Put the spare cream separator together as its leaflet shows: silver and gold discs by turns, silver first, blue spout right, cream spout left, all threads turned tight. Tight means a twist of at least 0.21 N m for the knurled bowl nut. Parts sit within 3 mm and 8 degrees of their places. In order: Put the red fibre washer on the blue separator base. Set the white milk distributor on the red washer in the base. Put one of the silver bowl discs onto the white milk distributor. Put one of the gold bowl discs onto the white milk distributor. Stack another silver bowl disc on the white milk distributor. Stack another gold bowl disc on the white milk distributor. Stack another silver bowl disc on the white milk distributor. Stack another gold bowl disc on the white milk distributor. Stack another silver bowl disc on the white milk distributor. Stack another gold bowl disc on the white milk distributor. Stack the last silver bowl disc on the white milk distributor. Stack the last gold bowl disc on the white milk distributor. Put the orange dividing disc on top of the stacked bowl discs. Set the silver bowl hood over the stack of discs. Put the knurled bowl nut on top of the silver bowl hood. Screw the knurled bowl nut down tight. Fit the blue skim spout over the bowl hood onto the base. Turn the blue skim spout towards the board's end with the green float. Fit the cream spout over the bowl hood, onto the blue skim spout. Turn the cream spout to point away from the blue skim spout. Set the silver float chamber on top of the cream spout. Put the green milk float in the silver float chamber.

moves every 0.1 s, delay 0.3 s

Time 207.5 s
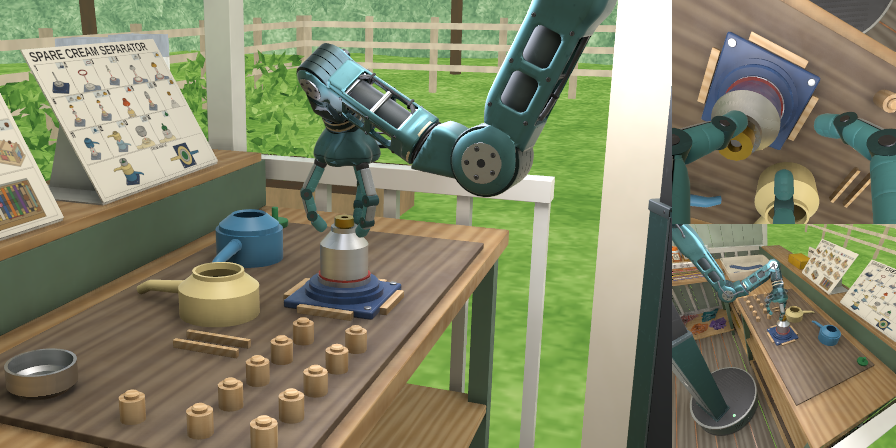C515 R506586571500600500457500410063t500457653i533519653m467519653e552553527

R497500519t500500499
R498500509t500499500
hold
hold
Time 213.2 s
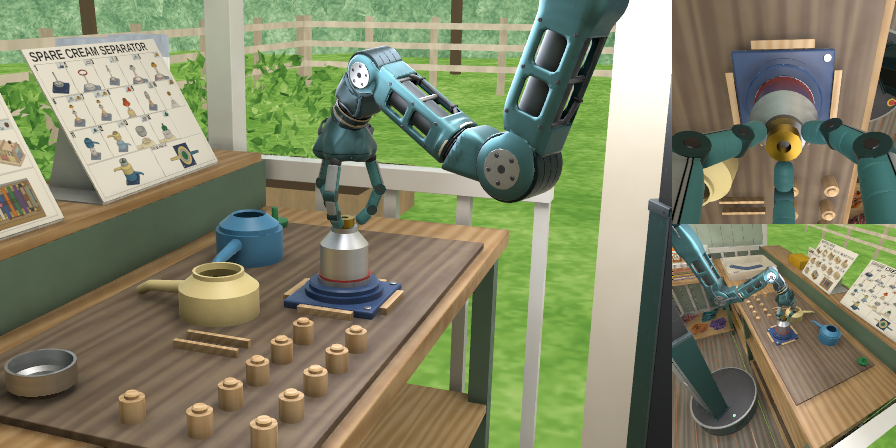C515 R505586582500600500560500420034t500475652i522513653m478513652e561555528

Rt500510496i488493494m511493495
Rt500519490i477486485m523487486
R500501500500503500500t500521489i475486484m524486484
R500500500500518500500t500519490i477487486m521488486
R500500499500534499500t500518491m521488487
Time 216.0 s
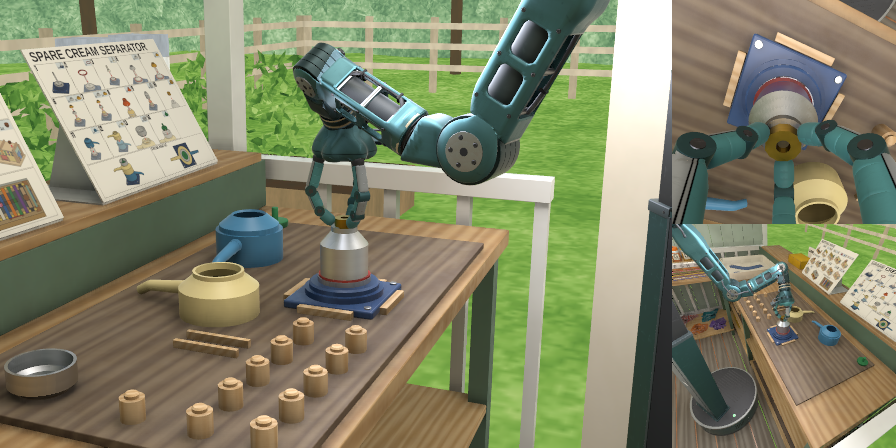C515 R505586582500600500458500409029t500476653i519511653m481511653e549550532

R501500500500458500500i504502500m496502500
R501500500500458500500t500497500
R500500500500461500500
R500500500500476500500
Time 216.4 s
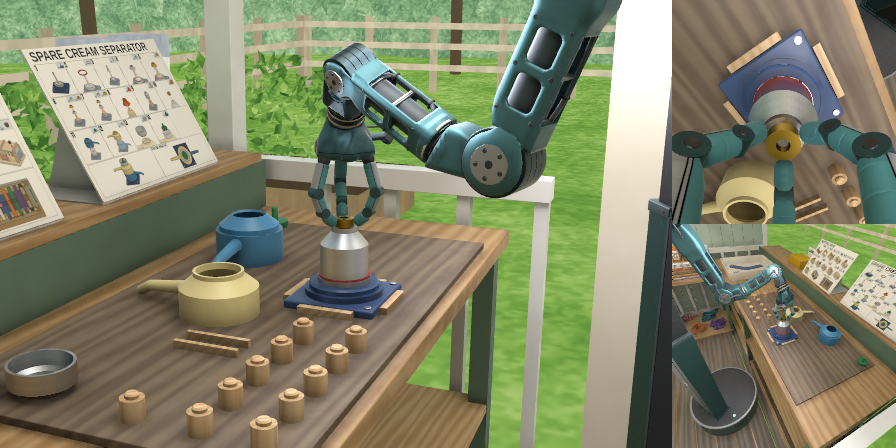C515 R505586582500600500520500402036t500473652i522513652m478513652e556554529

hold
hold
hold
R500500500500500500500
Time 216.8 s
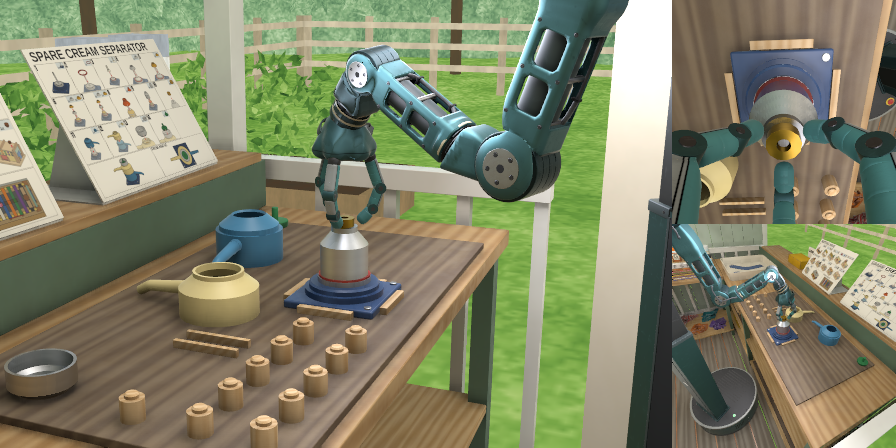C515 R505586582500600500560500420040t500471652i524514652m476514652e561555528

Rt500502500i498499500m502499500
Rt500504500i496498500m504498500
hold
Rt500504500i496498500m504498500
Rt500504500i496498500m504498500
Rt500504500i496498500m504498500
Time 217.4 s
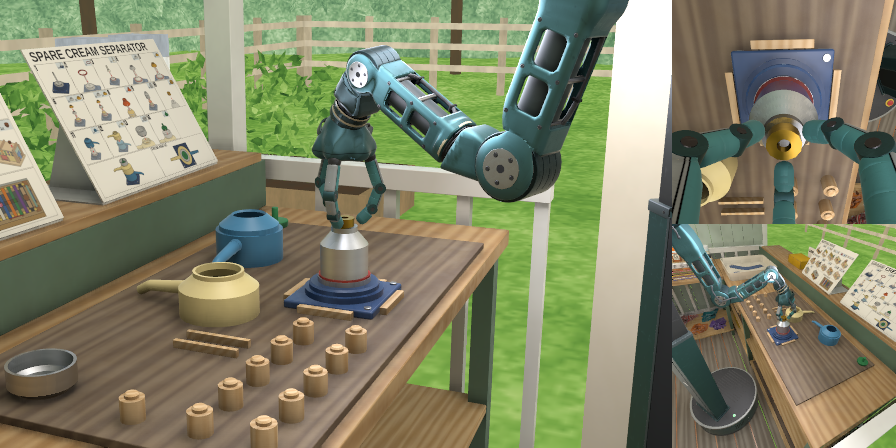C515 R505586582500600500561500420037t500473652i523513652m477513652e561555528

Rt500499500i500500499m504498500
Rt500505498i493496497m506496497
Rt500514493i481489489m518490489
Rt500519491i476486486m522487486
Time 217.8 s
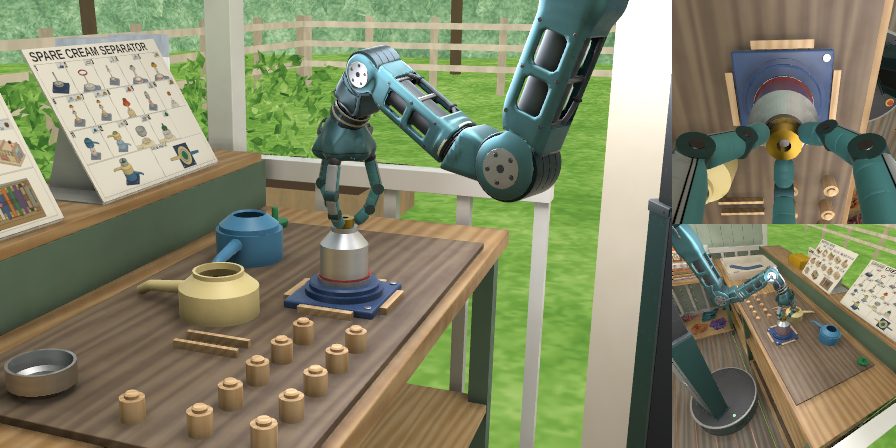C515 R505586582500600500560500420029t500476652i520512653m481511653e561555528

R500500500500503500500m521488487
R501500500500518500500t500517493
R501500500500533500500i478487488
R500500500500540500500i479487488
R500500500500542500500
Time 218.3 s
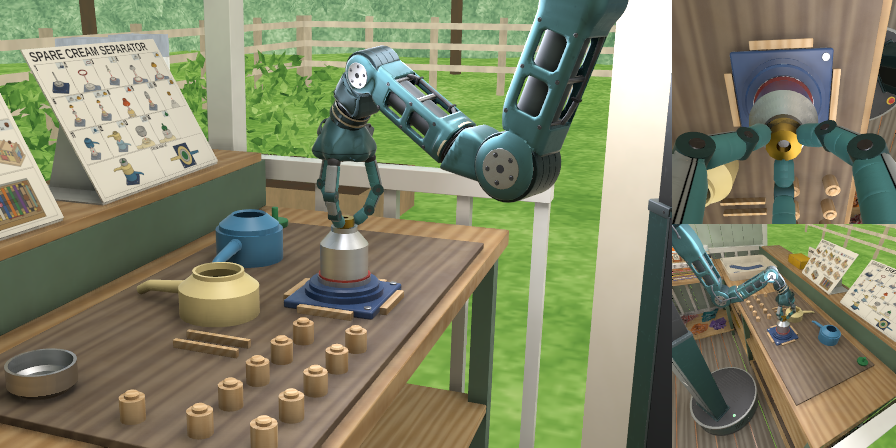C515 R505586582500600500556499417025t500478651i518510652m483510652e561555528

R501500500500543500500
R501499500500542500500
R500499500500535499500
R501500500500527499500
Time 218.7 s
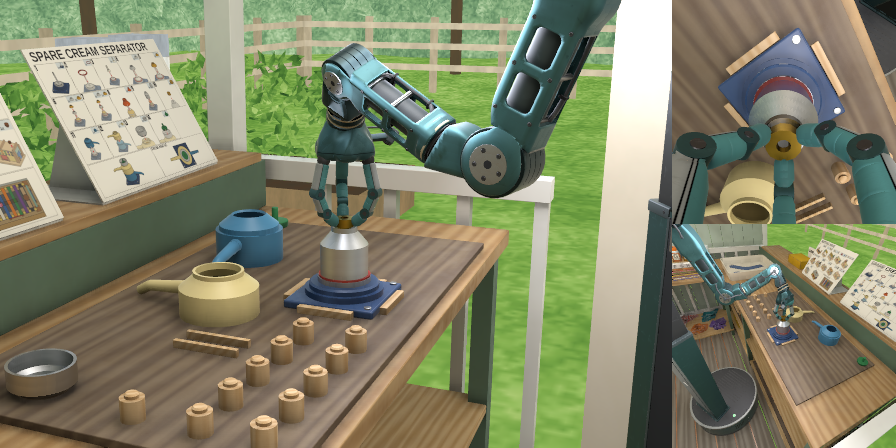C515 R505586582500600500500500400025t500478652i518510652m483510652e556554529

R501499499500524500500t500516492
R501499499500522500500
R501500500500513500500t500519490i476486485m524486485
R501499499t500521489i473484483m526485483
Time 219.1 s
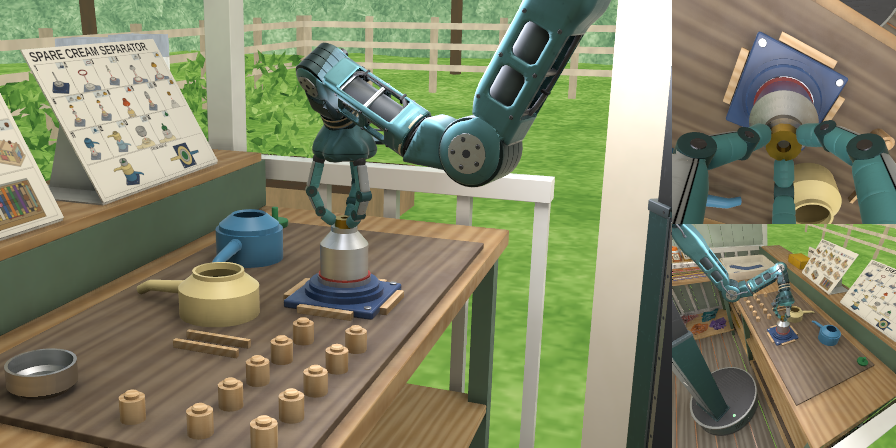C515 R505586582500600500453500412025t500479652i518510652m482510652e549551532

R501499499500501500500t500523488i471482480m529483480
hold
hold
R501499499499496500500t500518491i477486486m523487486
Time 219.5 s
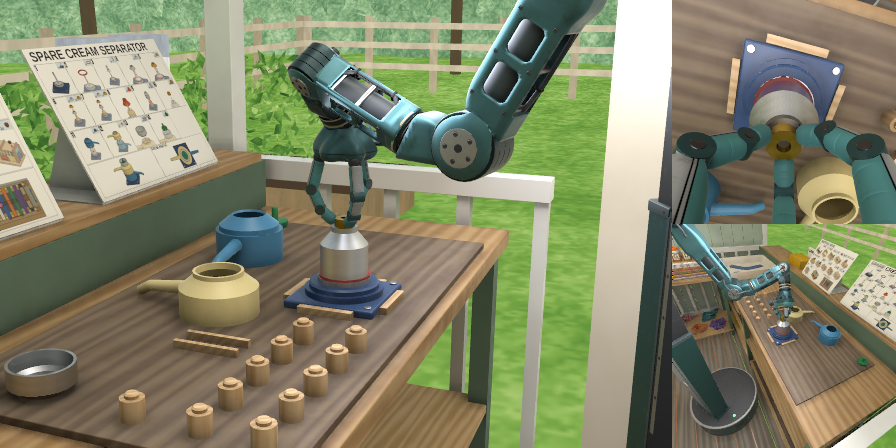C515 R505586582500600500439500421025t500479652i518510652m483510652e547549533

R501500499500491500500t500506497i492495496m508495496
R501500499500478500500t500499500i501500500m499500500
R501500499500465500500t500499500
R501500500500459500500t500499500i501501500m499501500
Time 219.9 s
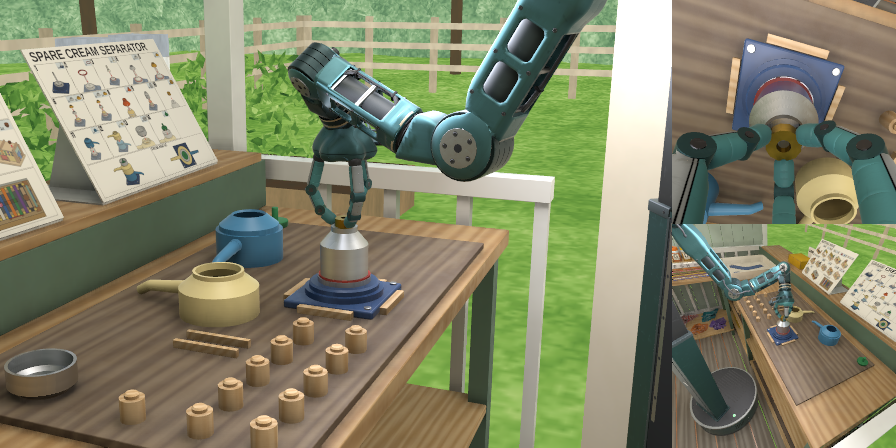C515 R505586582500600500441500419025t500479652i518510652m482510652e547549534

R500500500500457500500t500498500i502501500m499501500
R500500500500457501500t500496500i503502500m498501500
R500500500500457501500m498501499
R500500500500458501500t500498500i503502500m497502500
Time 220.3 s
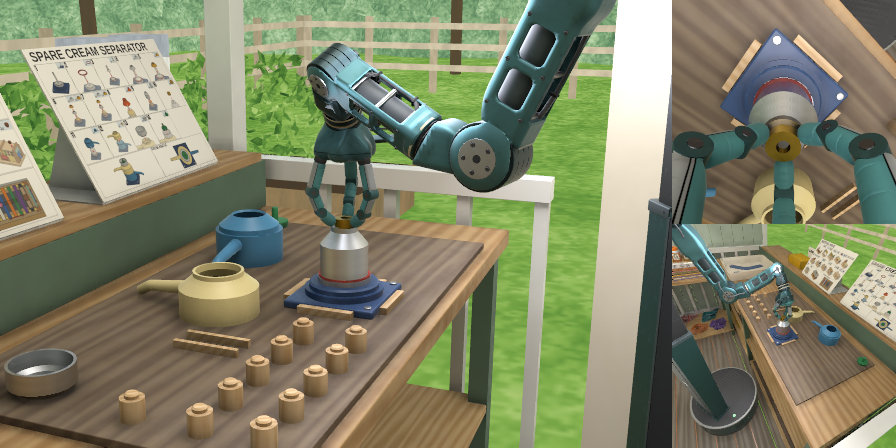C515 R505586582501600500487500401030t500476652i520511652m480512652e552552530

R500500500500461500500
R500500500501475500500t500499500
Rm498501500
R500500500
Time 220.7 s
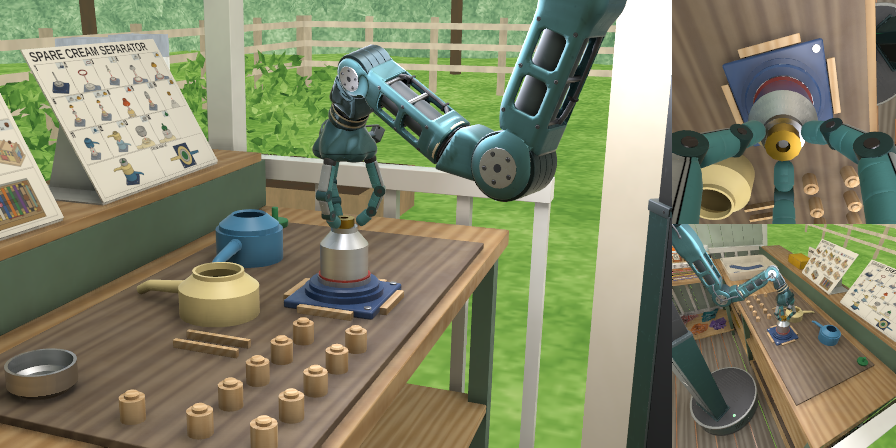C515 R505586582500600500541500409036t500473652i523513652m478513652e560555528

hold
Ri501500500
hold
R501500500499500500500
R501501500
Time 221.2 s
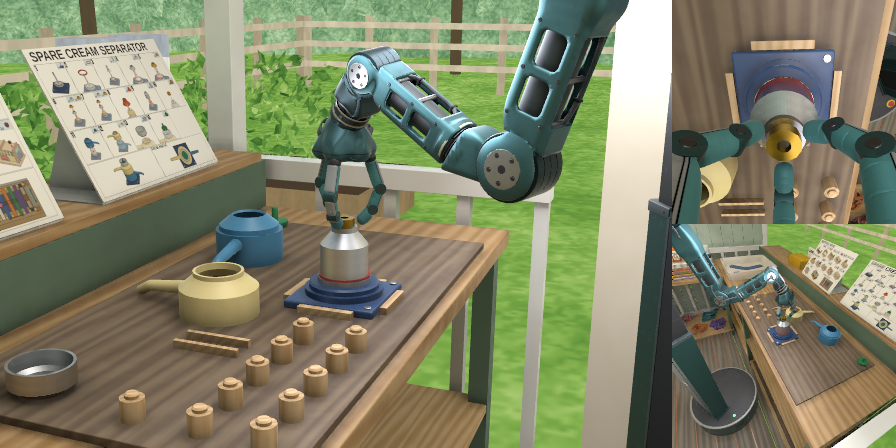C515 R505586582500600501560500420039t500472652i524514652m476514652e561555528

hold
hold
hold
Rt500504500i496498500m503498500
hold
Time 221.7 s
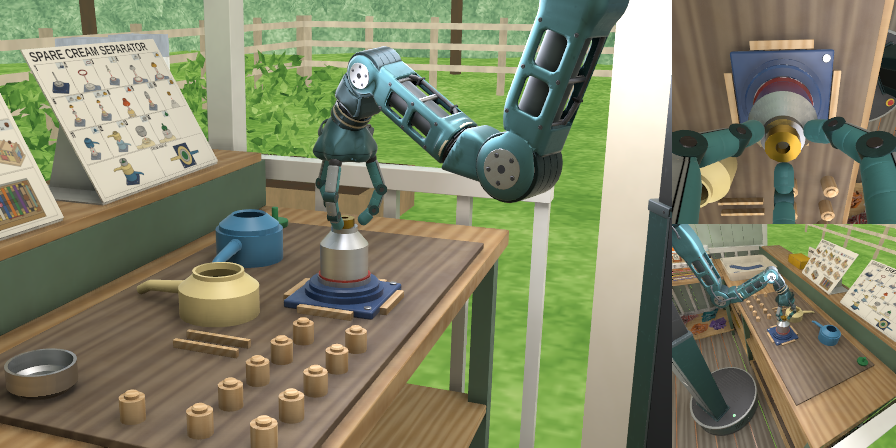C515 R505586582500600500560500420040t500472652i524514652m475514652e561555528

Ri496498500
Rt500504500i496498500m503498500
Rt500504500i496498500m503498500
Rt500501500i496498500m503498500
Rt500498500i498499500m504498500
Rt500504498i494497497m505497498
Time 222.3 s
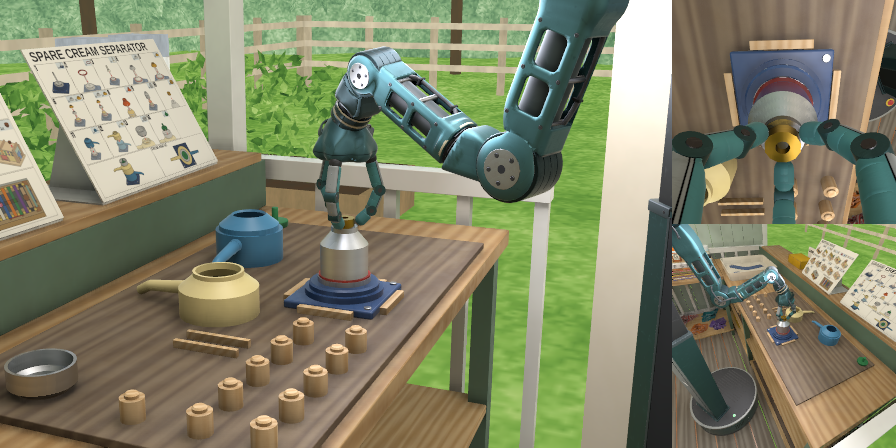C515 R505586582500600500560500420032t500476652i520512652m478512652e561555528

Rt500515494i483490491m516491492
Rt500524489i473484482m526485483
R500500500500506500500t500518492i478487487m521488487
R500499499500518500500
R500499499500526500500
R500499500500529500500t500518491i477487486m522488487
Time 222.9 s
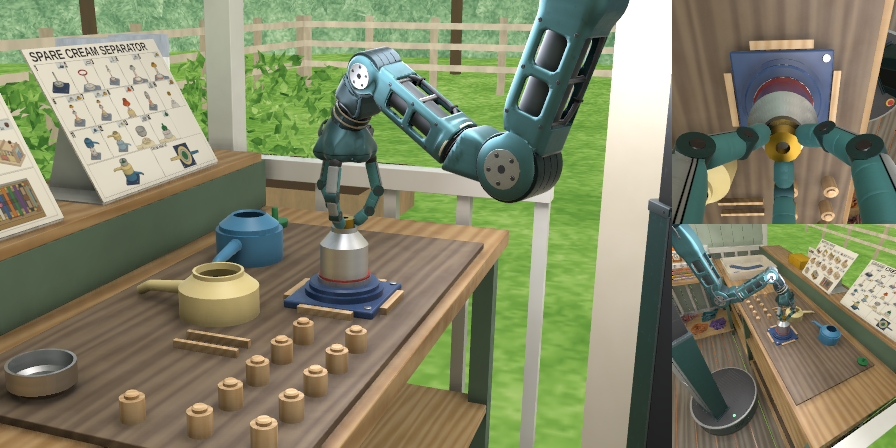C515 R505587582500600500560500420025t500478652i517510652m482511652e561555528

R500499500500530500500t500520491i476486485m523487486
R500499500501529500500t500517492i479488487m521488488
R500499500500529500500
R500499500500529500500t500520491i476487485m524487486
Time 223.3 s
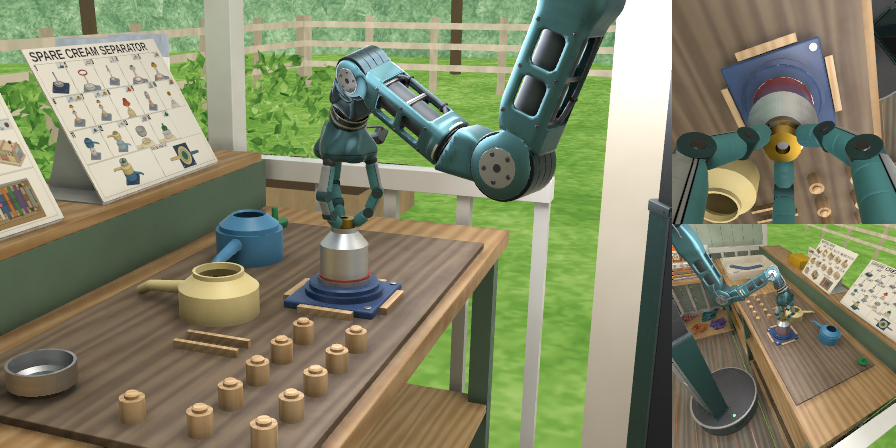C515 R505587582500600499531499405025t500479652i517510652m482510651e559554528

R500499500500529499500t500522489i473485482m526485483
R500499500500529500500t500524487i470484479m529484480
R500499500500525500500m529484480
R500499500500518500500i470484479m529484480
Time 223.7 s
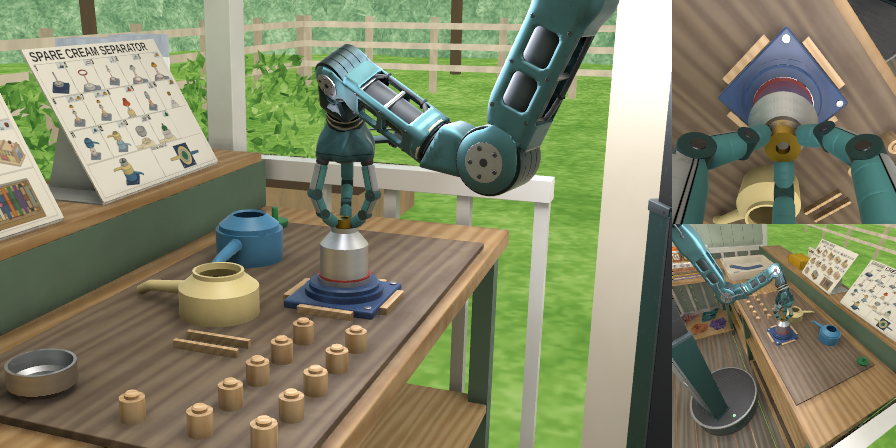C515 R505587582500600500488500401025t500479652i517510652m482510652e554553530

R500500500500496500500i470484479m529484480
hold
hold
hold
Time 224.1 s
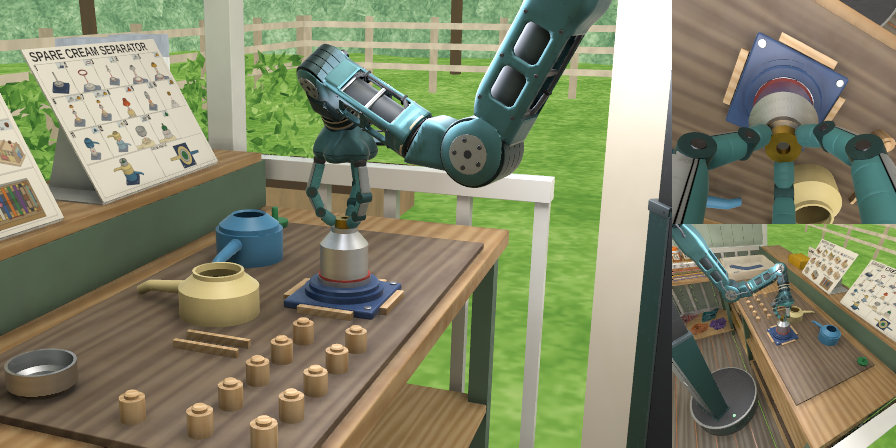C515 R505587582500600500455500411025t500479652i517510652m482510651e549551532

hold
R500499500500508500500t500520490i474486484m525487485
R501499500500515500500t500516492i478489487m521489488
R500500500500518500500t500518491i477488486m523488487
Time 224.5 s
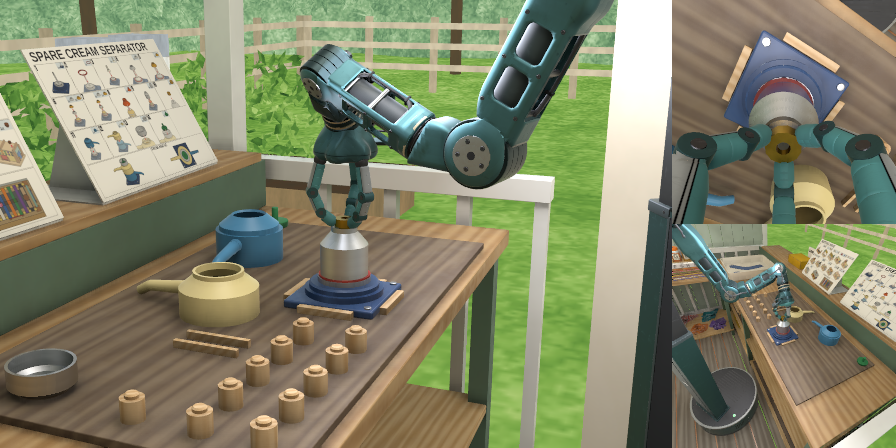C515 R505587582500600500462500407024t500479651i517510652m482510651e551551531

R500500500500518500500t500520489i474487483m526487484
R501500500500512500500t500523488i470485481m528485482
Rt500524487i469484479m530484480
Ri469484479m530485480
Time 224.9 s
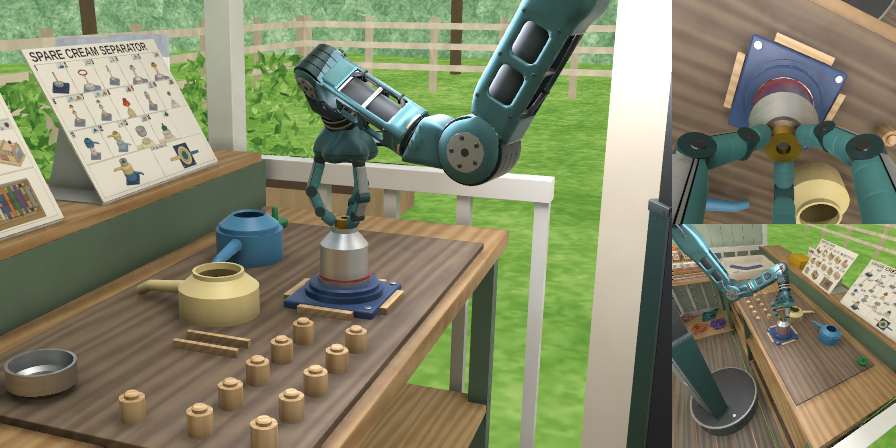C515 R505587582500600500447500415025t500479652i518510652m482511652e548550533

R500499500i470485479m530485480
Rt500518491i476488486m523488487
Rt500506497i492496496m509496496
Rt500499500i501500500m501500500
Rt500499500i501501500m499500500
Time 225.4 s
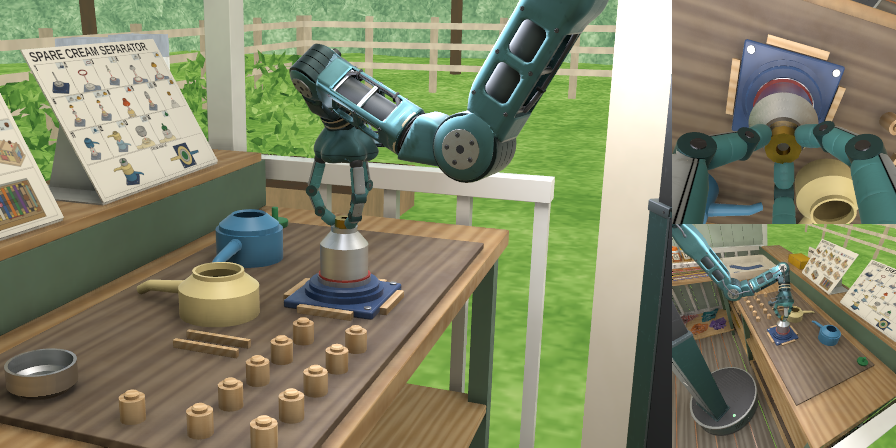C515 R505587582500600500440500420025t500479652i517510652m481511652e547549533

Rt500498500i502501500m499500500
Rt500498500i502501500m499501500
Rt500495500i506503500m496502500
Rt500489500i512507500m490506500
Rt500484500i516509500m486508500
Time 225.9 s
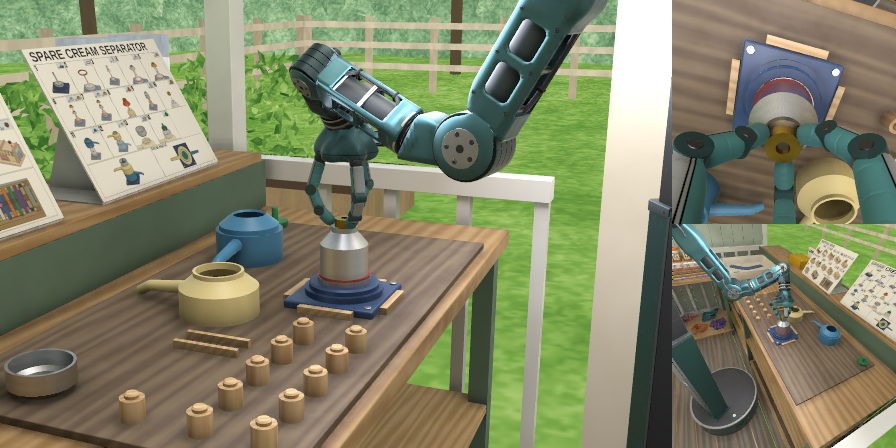C515 R505586582500600500439500421030t500476652i519511652m479512652e547549533

Rt500481500i517510500m484509500
Rt500481500i516509500m483510500
Rt500481500i516509500m483510500
Rt500482500i516509500m483510500
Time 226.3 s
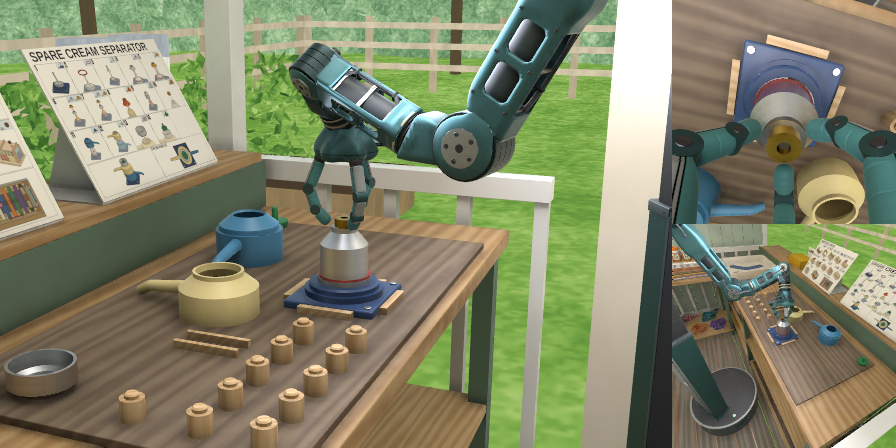C515 R505586582500600500439500421051t500466652i529517652m471517652e547549533

Rt500482500i517510500m483510500
Rt500482500i517510500m484509500
Rt500485501i517510500m484509500
Rt500487500m488507499
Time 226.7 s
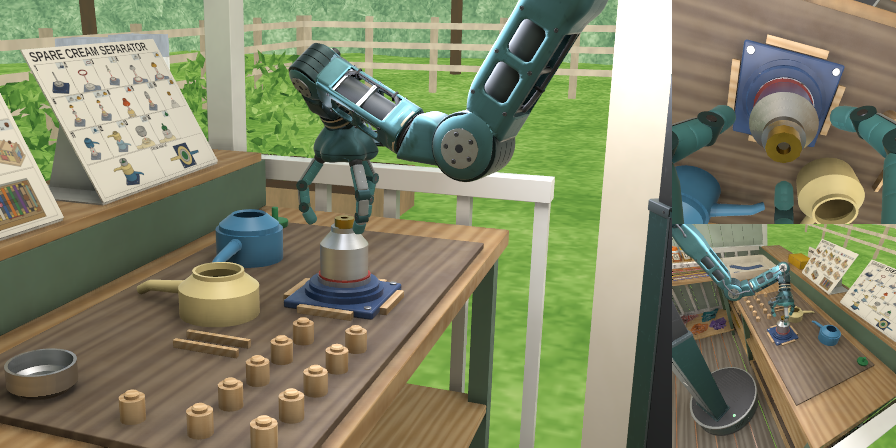C515 R505586582500600500439500421096t500443652i548528653m451528653e547549533

Rt500492500
hold
Rt500499500
hold
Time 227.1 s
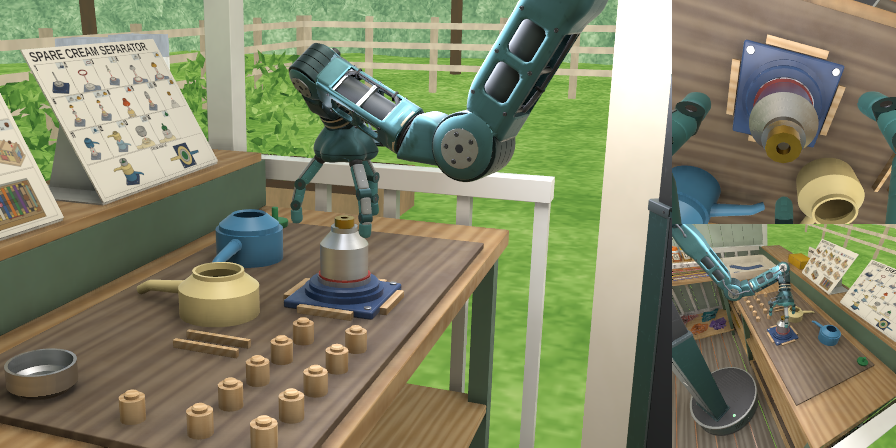C515 R505586582500600500439500421136t500424653i566538653m434538653e547549533

hold
hold
hold
R500498500
